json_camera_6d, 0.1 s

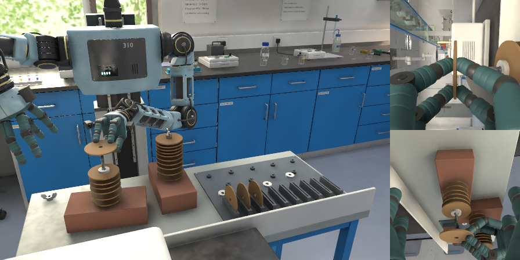R -363 29 722, 38 83 41, -14 -39 91, 112, tips 19 -66 131, 19 66 131, -19 66 131, -19 -66 131. L -227 31 778, -3 40 -92, 0 92 40, 0, tips 19 7 130, 19 -7 130, -19 -6 131, -19 7 130. Base. Camera 534, 0 -92 -39
{"right": {"position": [-0.363, 0.029, 0.722], "rotation": [-0.916, 0.401, 0.026, -0.143, -0.387, 0.911], "gripper": 0.112, "thumb": [0.019, -0.066, 0.131], "index": [0.019, 0.066, 0.131], "middle": [-0.019, 0.066, 0.131], "ring": [-0.019, -0.066, 0.131]}, "left": {"position": [-0.227, 0.031, 0.778], "rotation": [-1.000, -0.011, 0.028, 0.001, 0.918, 0.396], "gripper": 0.000, "thumb": [0.019, 0.007, 0.130], "index": [0.019, -0.007, 0.130], "middle": [-0.019, -0.006, 0.131], "ring": [-0.019, 0.007, 0.130]}, "base": [0.000, 0.000, 0.000]}

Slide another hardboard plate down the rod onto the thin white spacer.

{"right": {"position": [-0.363, 0.029, 0.722], "rotation": [-0.916, 0.400, 0.025, -0.143, -0.386, 0.911], "gripper": 0.112, "thumb": [0.019, -0.066, 0.131], "index": [0.019, 0.066, 0.131], "middle": [-0.019, 0.066, 0.131], "ring": [-0.019, -0.066, 0.131]}, "left": {"position": [-0.226, 0.037, 0.780], "rotation": [-1.000, -0.011, 0.028, 0.001, 0.918, 0.397], "gripper": 0.000, "thumb": [0.019, -0.005, 0.124], "index": [0.019, 0.012, 0.119], "middle": [-0.019, 0.017, 0.116], "ring": [-0.019, -0.015, 0.117]}, "base": [0.000, 0.000, 0.000]}
